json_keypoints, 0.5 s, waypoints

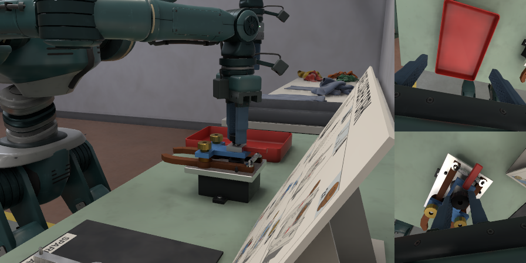R 520 -14 117, 0 0 -100, 68 -74 0, 29. L 458 300 231, 0 0 -100, 0 -100 0, 110. Base. Camera 727 -672 294, -40 89 -24, 91 40 -2
{"right": {"points": [520.4, -13.8, 237.1, 503.7, 4.1, 117.2, 536.6, -31.6, 117.1]}, "left": {"points": [458.1, 299.5, 351.2, 458.3, 234.5, 231.2, 458.1, 364.5, 231.3]}, "base": [0.0, 0.0, 0.000]}

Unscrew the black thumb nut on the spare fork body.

{"right": {"points": [520.8, -14.1, 237.0, 513.4, 17.2, 117.1, 526.9, -44.9, 116.9]}, "left": {"points": [458.1, 299.3, 351.3, 458.3, 234.4, 231.3, 458.1, 364.4, 231.3]}, "base": [-0.1, -0.2, 0.000]}
